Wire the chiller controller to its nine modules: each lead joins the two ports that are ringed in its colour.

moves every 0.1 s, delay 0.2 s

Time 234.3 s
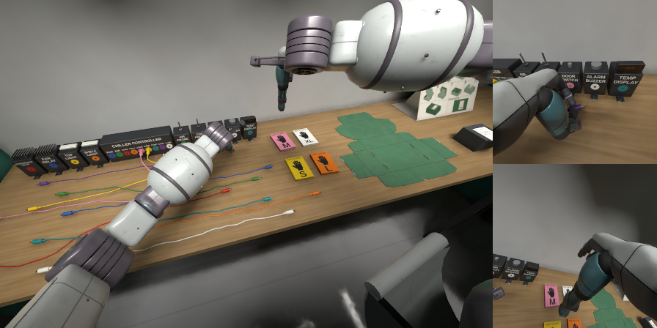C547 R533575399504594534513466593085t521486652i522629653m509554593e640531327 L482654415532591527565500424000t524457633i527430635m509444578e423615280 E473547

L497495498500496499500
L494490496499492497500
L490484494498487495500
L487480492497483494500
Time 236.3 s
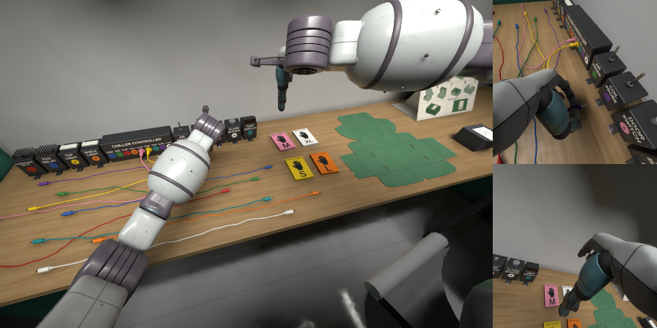C547 R533575399504594534513466593085t521486652i522629653m509554593e640531328 L456657409521584550591464523000t525457633i531430636m509444578e431618281 E473547

L496499512e500478515
L498497507e498485509
L499500503t502486493i503514492e496491505
L499500502t502490495i502510495e495493504
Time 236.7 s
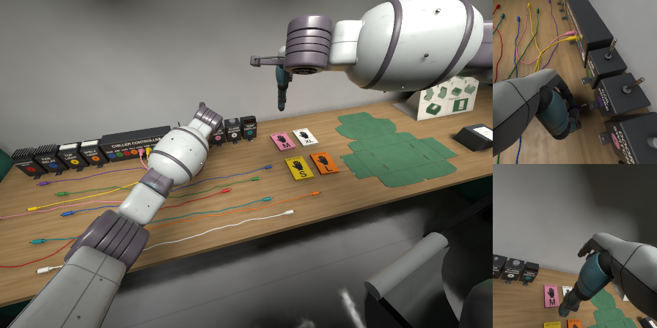C547 R533575399504594534513466593085t521486652i522629653m509554593e640531328 L454659414521586547588463529000t525456633i527430636m509444578e431608289 E473547

Lt501493497i501507497e494494503
L500500501
L500500500
hold
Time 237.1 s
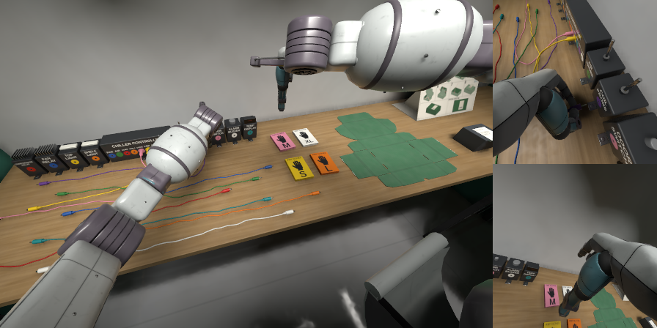C547 R533575399504594534513466593085t521486652i522629653m509554593e640531327 L454659415521586547588463529000t525457633i527430636m509444578e429605290 E473547

hold
hold
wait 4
L498500505498501500500e499489506
L497500510497503499500e501482511
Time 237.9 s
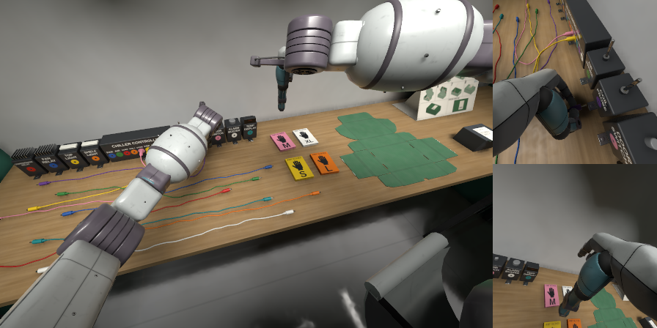C547 R533575399504594534513466593085t521486652i522629653m509554593e640531327 L454659415521586547588462529000t525457633i527430636m509444578e429605290 E473547

L495499514496504499500t502492496i502508495e503479513
L496501513496504499500t502490496i502510495e505481512
L496500511t502489495i502511494e504484510
L497498509t502487494i502513493e503487507
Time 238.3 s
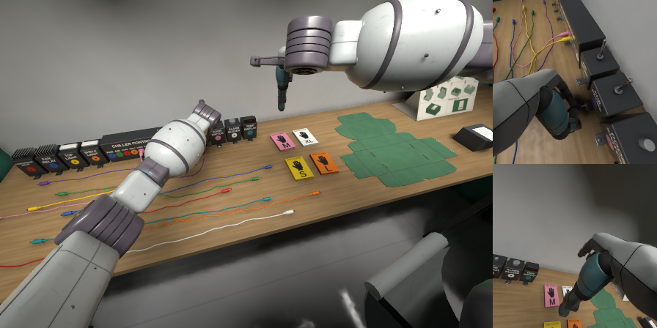C547 R533575399504594534513466593085t521486652i522629653m509554593e640531327 L453659419524588542589463527000t525457633i527430636m509444578e431598295 E473547

L498499507t502488494i502512493e502489505
L498500505t501492497i501508496e502491505
L499499503t501493497i501507496
hold
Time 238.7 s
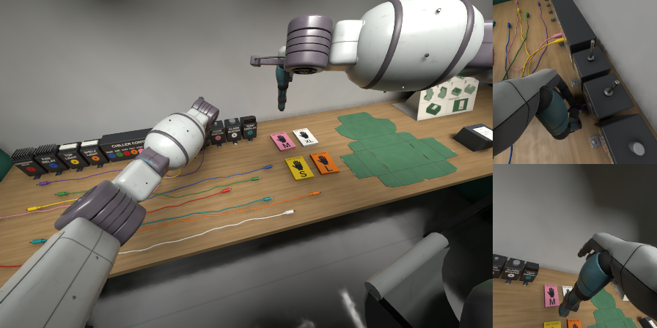C547 R533575399504594534513466593085t521486652i522629653m509554593e640531327 L451659422525588541589463526000t525457633i527430636m509444578e432593298 E473547

L500501500
hold
hold
L500500501
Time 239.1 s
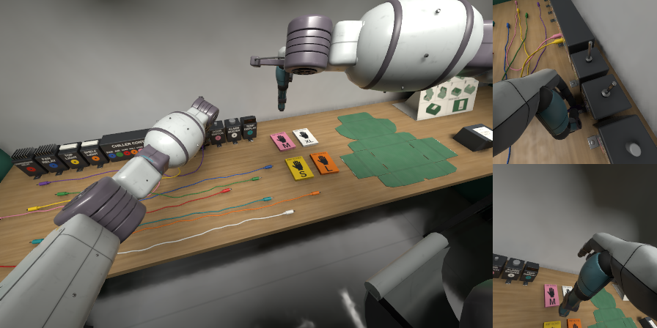C547 R533575399504594534513466593085t521486652i522629653m509554593e640531327 L451659423524588541589463527000t525457633i527430636m509444578e432592298 E473547

L500500502t502489495i502510494m500500501e498494502
L499500503t502488494i502512493e498491504
L498500504t502486493i503514492e500491504
Lt503483492i504516490e502494503
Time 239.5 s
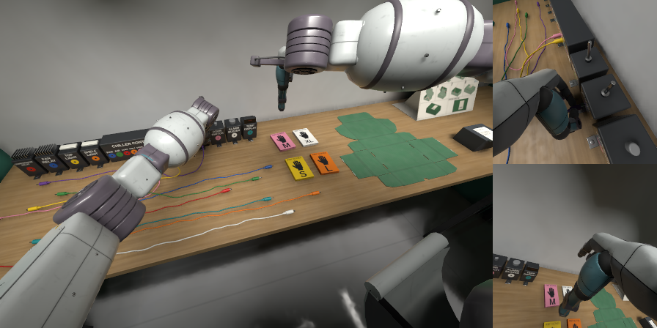C547 R533575399504594534513466593085t521486652i522629653m509554593e640531327 L451659423524588541589463527000t525457633i527430636m509444579e431591299 E473547

L499500502t503481490i504518488
Lt504478488i505520486
Lt504476486i505523484
Lt505474484i506525482
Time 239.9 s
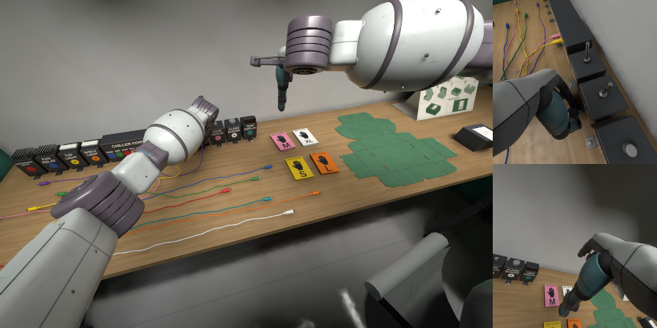C547 R533575399504594534513466593085t521486652i522629653m509554593e640531327 L451659424524588541589463527000t525456633i527430636m509444579e432589299 E473547

hold
hold
L498501504
L497501507e506491505
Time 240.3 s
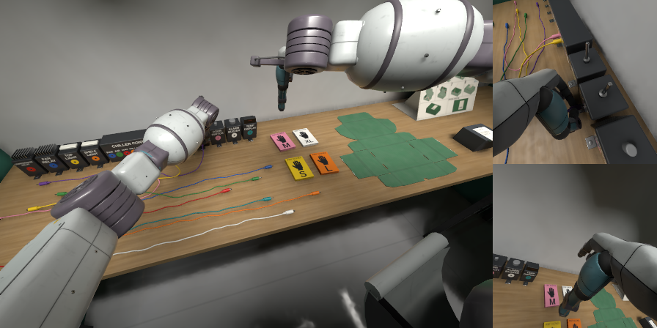C547 R533575399504594534513466593085t521486652i522629653m509554593e640531328 L451659424524588541589463526000t525456633i527430636m509444579e432589299 E473547

L497501509e508488507
L497500511e509487507
L497500510e509489506
L496500508t504474485e505491505
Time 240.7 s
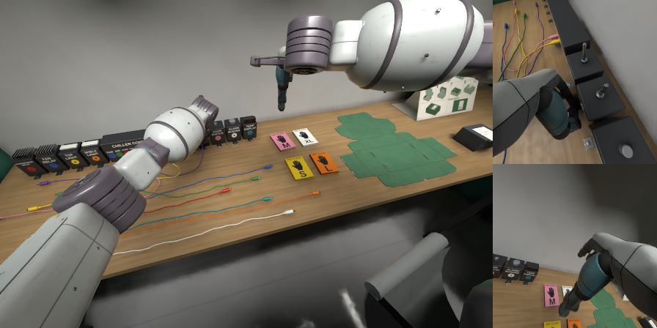C547 R533575399504594534513466593085t521486652i522629653m509554593e640531328 L450659426524588541589463527000t524456633i527430636m509444579e434586302 E473547

Le505491504
L497501508
hold
L498501507500501500500
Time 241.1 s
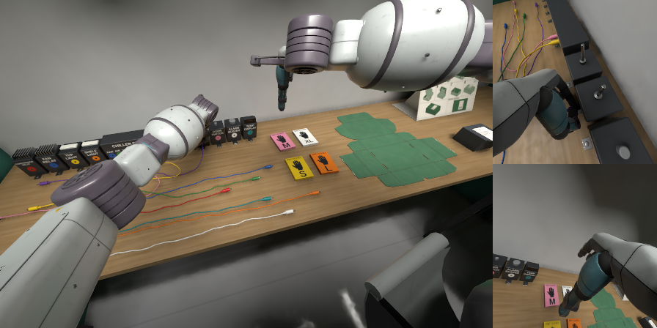C547 R533575399504594534513466593085t521486652i522629653m509554593e640531328 L450658427524588541589463527000t522455632i527430636m509444579e434584303 E473547

hold
hold
hold
hold
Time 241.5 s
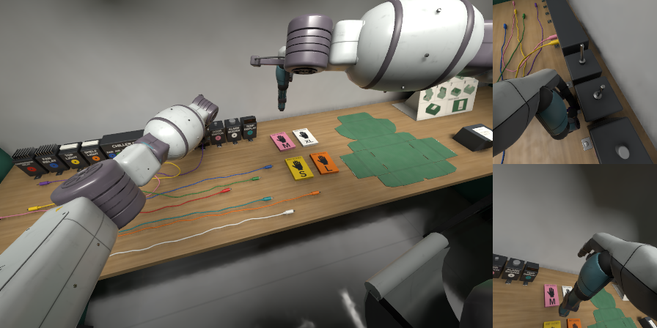C547 R533575399504594534513466593085t521486652i522629653m509554593e640531328 L450658427524588541589463526000t522455632i527430636m509444579e434584303 E473547

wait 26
Rt500503501i500490502 L498501503t503487493i503514492e500494502
Rt500507501i500486502 L499501500t499500500i500501500e495494500
Rt500510501i500485501 Lt500501500i500499500e496496500
Rt500511500i500488500 L500501500
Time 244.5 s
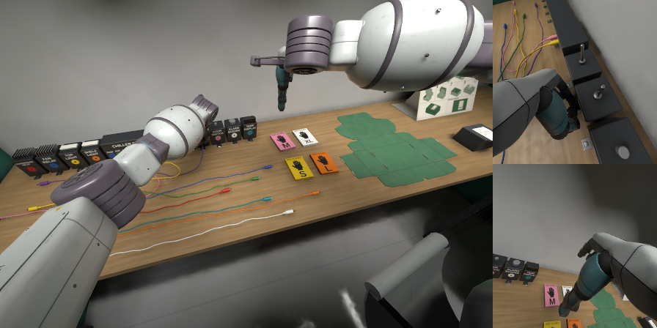C547 R533575399504594534513466593081t522487652i522624654m509554593e640531328 L450659427524588541589463526000t522456633i528430636m509444579e432583302 E473547

Rt500510500i500489500 L499497499t500500499i499499500
Rt500510500i500489496 L498491496t500501500i500499500e488493499
Rt500511500i501489490 L498483491500501500500t500505500i499495500m500500501e477491496
Rt500510499i502490485 L499474484499503500500t501505500i499494499m500501506e468493492
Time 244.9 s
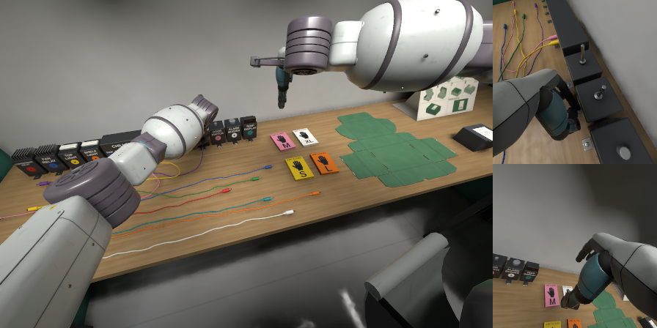C547 R533575399504594534513466593060t522501653i522607654m509554593e640531327 L450658426525588541589463526001t522458632i527428636m509444579e430582302 E473547

Rt500510494i502491485 L504467473499507501500t502503500m500502509e461498486
Rt502511486i502491491 L507462466499510502500t502500501m500502509e455496482
Rt502511482i501491496 L500462460499513503500m500500507e450492478
Rt501509486i501490499 L489469456498515503500m500499505e446491474
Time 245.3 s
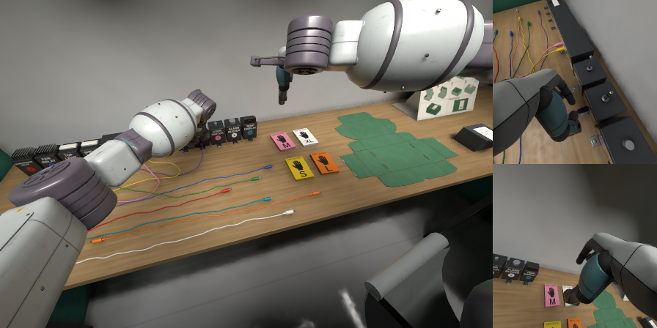C547 R533575399504594534513466593039t522515650i524592637m509554593e640531327 L451647417526588539591465521007t523462633i526423635m509446586e414579296 E473547

Rt500508492i501490499 L478472455497515502500t500499500e444489469
Rt500509498i501495500 L472477455497515502500m500500502e446489466
Rt501508499i501495500 L468479456497515502500e448488464
Rt500506500 L468478456498516503500e450487462
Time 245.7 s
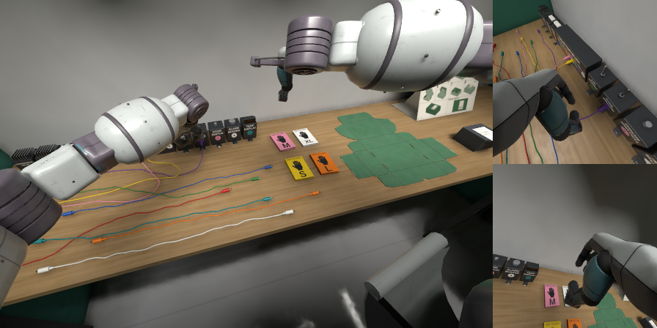C547 R533575399504594534513466593021t524527634i526581635m509554593e640531327 L446635399528590532595469503007t524461633i526422635m509446592e392576284 E473547

Rt500507500 L469478456498515503500e454486460
Rt500500499i500498499m500500499 L469478456497515503500e457485459
Rt501508496i501490495m500500497 L468477456497514502500e460483457
Rt500499500i499500500m499500500 L469478456497514502500e462484455
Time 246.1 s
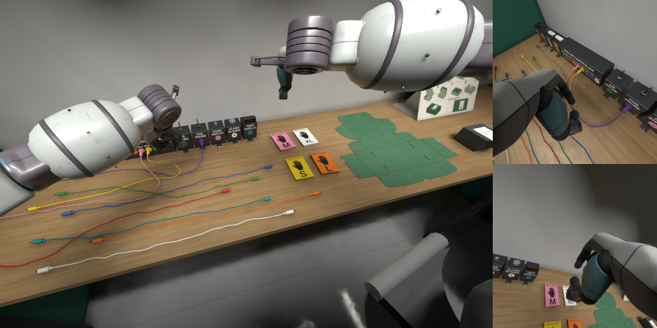C547 R533575399504594534513466593010t524535634i527577635m509554593e640531327 L433626381530592525595473484006t524461633i526422635m509446593e373570268 E473547

Rt500502501i500502501m500500501 L469475457498513502500e465482454
Rt500499501i499503502m500500501 L470475457498512502500e468482454
Rt501508497i501492497m500500497 L470474457499511502500e471482452
R499501500t500501500i500501500m499500500 L470473457498511502500e474482451
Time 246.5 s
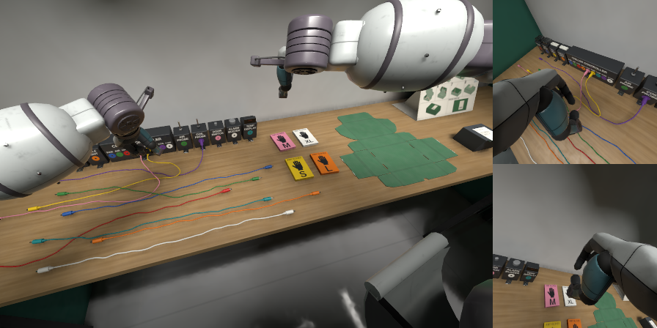C547 R533575399504594534513466593008t524537633i527576635m509554593e640531327 L421617363530594516591476467006t524461633i526422635m509446593e359563250 E473547

R493508503499501502500t499500501i499503501m500500501 L470472458498511502500e477482450
R485517507498501504500t499498502 L470472458498510502500e479482450
R475528511497502507500 L470473459499509502500e482483449
R467536514496503508500 L470473459499509502500e485484448
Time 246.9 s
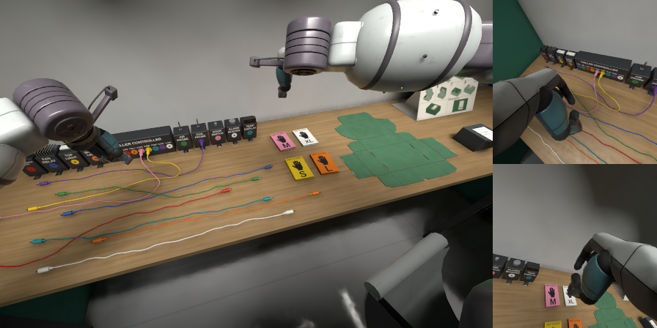C547 R531578400503594533514467593005t524540633i527576635m508554593e637531330 L409606345529595511586479454006t524461633i526422635m509446593e349556229 E473547

R463539515496503510500 L471470460499509501500e488483447
R463540514495502510500 L471471459498508501500e491484448
R464540514496502510500 L471470459498507501500e493485448
R465540514496503510500 L471469460499507502500e496486448
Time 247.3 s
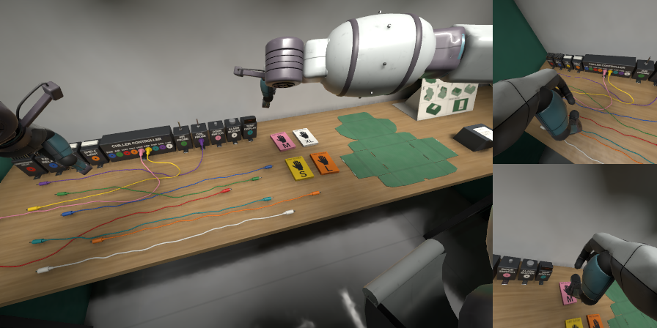C547 R518592405493596528521474594006t524540633i526577635m509554593e626532339 L397594328528596506580480443006t524461633i526422635m509446593e344549207 E473547

R465541514496503511500 L470470461499507501500e498488447
R465538515496503510500 L470469461499507501500e501487449
R471534512496502508500 L470471460498507501500
R478523509498501506500 L471470459499507502500
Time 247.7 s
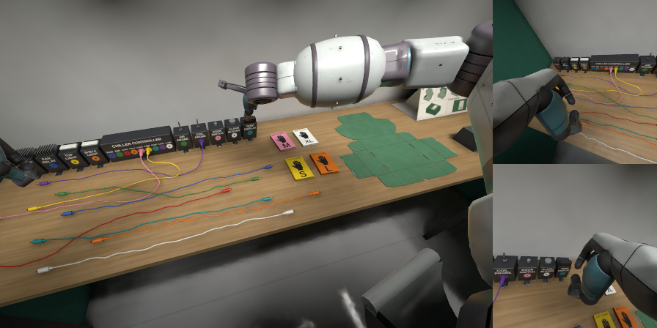C547 R502608411480595522528484595006t524540633i526577635m509554593e614538347 L385582311526597503575482436006t524461633i526422635m509446593e343544186 E473547

R489511504499501504500 L473470458499507501500
L475470457499507501500
L474469458499507501500
L474471460498507502500
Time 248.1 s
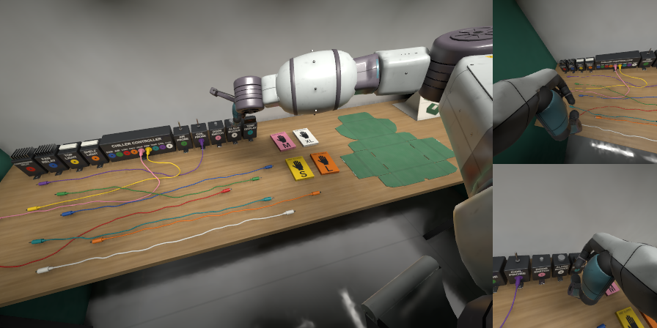C547 R494617414474595519531489595006t524540633i526577635m509554593e609540349 L374570294524597499568482429006t524461633i526422635m509446593e346541165 E473547

L478477467498506501500
L484483477499504501500
L491491488
L497497496499501500500
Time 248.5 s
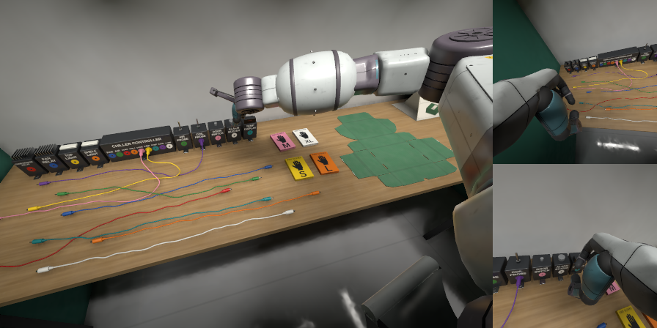C547 R495616414474594520531489595006t524540633i526577635m509554593e609541350 L363558278522598496562483423006t524461633i526422635m509446593e350539152 E473547

hold
hold
L500500501500500500500
hold
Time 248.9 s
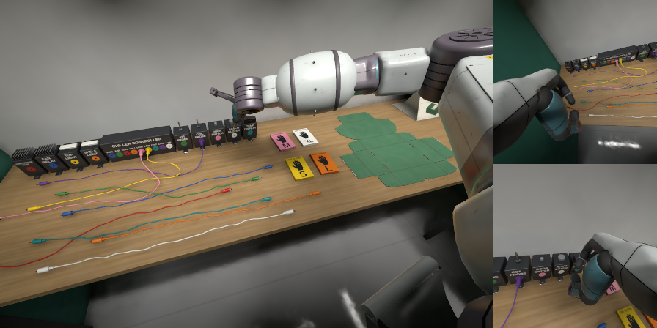C547 R495616414474595520531489595006t524540633i526577635m509554593e609541349 L362557277521598495561482423006t524461633i526422635m509446593e351539151 E473547

B501501503
B503502512
B506505526
B510507540
